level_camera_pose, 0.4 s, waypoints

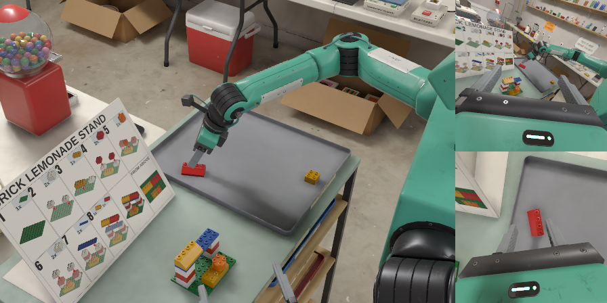R -81 957 1100, -43 90 6, 18 2 98, 54. L 25 701 506, -21 7 97, 95 -21 22, 110. Camera 1029, 0 65 76, 100 -1 0
R480739525457590506518502598054 L506675376479507597595479522110

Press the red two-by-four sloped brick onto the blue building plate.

R478742527457590506518501598054 L506675376479507598595479522110
